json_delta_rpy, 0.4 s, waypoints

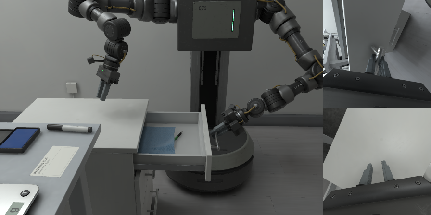R 448 -487 201, 26 -34 -91, -79 -62 0, 27. L 439 -16 22, 18 -83 -52, 0 53 -85, 12. Camera 1571 -152 708, -89 -7 -44, -6 100 -2

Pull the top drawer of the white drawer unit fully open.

{"right": {"position": {"x": -0.2, "y": 0.2, "z": 0.2}}, "left": {"position": {"x": -0.4, "y": 124.2, "z": 0.0}, "rotation": {"roll": 0.1, "pitch": 0.2, "yaw": -0.2}, "grip": 0.00}}
